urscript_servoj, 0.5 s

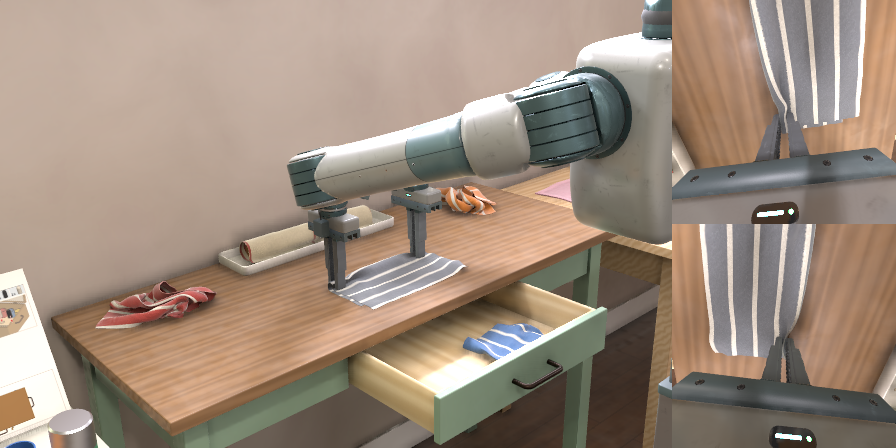R joints 77 17 -102 65 86 -71 -40, 701 -112 874, -3 0 -100, 100 -1 -3, 8. L joints 71 21 -90 67 78 -78 -43, 702 146 874, -3 0 -100, -100 1 3, 13. Torso joints 839. Base. Camera -589 1182 1622, 73 -59 -34, -64 -77 -4
servoj([1.3430, 0.2956, -1.7852, 1.1312, 1.5075, -1.2449, -0.6902]) # right
rq_move(239) # right
servoj([1.2440, 0.3676, -1.5789, 1.1635, 1.3527, -1.3552, -0.7564]) # left
rq_move(230) # left
set_torso([0.839])
set_base([0.000, 0.000, 0.0000])

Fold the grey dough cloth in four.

servoj([1.3415, 0.3065, -1.7888, 1.1615, 1.4981, -1.2429, -0.6685]) # right
rq_move(249) # right
servoj([1.2369, 0.3780, -1.5776, 1.1829, 1.3536, -1.3550, -0.7476]) # left
rq_move(243) # left
